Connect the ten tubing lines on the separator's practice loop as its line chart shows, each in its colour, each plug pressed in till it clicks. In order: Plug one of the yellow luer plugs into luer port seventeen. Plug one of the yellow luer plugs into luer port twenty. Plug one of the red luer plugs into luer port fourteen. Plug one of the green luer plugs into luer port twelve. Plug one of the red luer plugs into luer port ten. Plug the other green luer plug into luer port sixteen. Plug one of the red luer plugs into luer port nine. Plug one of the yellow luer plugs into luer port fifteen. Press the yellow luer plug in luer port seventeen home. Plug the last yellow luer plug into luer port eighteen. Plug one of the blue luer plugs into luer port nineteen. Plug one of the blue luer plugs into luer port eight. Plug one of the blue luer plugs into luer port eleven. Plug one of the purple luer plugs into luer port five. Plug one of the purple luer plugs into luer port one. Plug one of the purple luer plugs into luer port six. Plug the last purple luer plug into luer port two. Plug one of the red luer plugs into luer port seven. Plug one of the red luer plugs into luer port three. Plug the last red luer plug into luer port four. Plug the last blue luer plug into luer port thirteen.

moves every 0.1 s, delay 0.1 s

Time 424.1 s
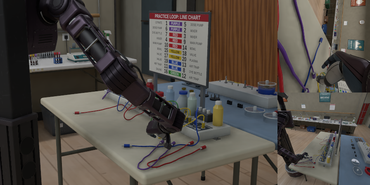C513 R518626587528565571411491544014t513521604i513558605m505536562r492534555l482533550e485555522

R503502512
R505505518498501500500
R506508520497501500500
R504513517
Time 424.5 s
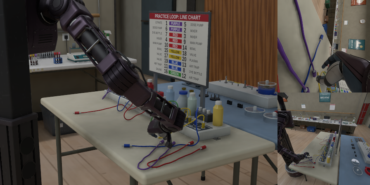C513 R520628592528566569411491545014t513521604i513558605m505536562r492534555l482533550e486556525

R502516511498500499500
R500514505
R500509502
hold
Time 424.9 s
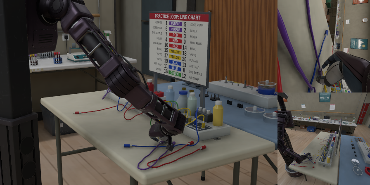C513 R521633596529567568411493545014t513521604i513558605m505536562r492534555l482533550e487560532

hold
hold
Rt502505500i500496500
hold
Rt502505500i500496500
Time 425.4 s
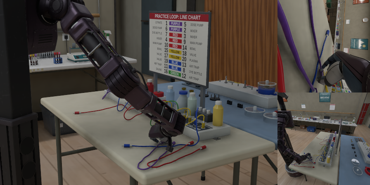C513 R521634596529567568411493545011t511522604i513556605m505536562r492534555l482533550e487561533

Rt502505500i500496500
Rt502505500i500496500
Rt501505500i500495500
Rt501505500i500495500
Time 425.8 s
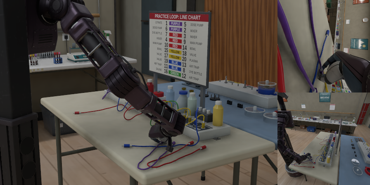C513 R521634596529567568411493545004t511527605i513551605m505536562r492534555l482533550e487561533

Rt502505500i501495500
Rt502507498i501494498
Rt503513495i502488495m500500498r500500498l500500498
Rt503516493i502485493m500500497l501500498
